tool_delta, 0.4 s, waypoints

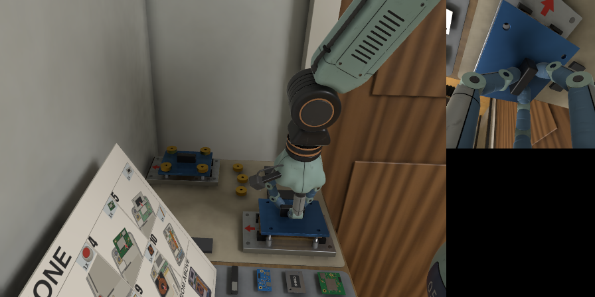R 145 446 535, 2 99 16, 5 -16 99, 24, tips 0 -9 144, 19 17 148, -19 17 148. Base. Camera 519, 1 50 86, 100 -2 0

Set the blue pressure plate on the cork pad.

R500500500496500500485t500508495i500495499m499494500 B500500500
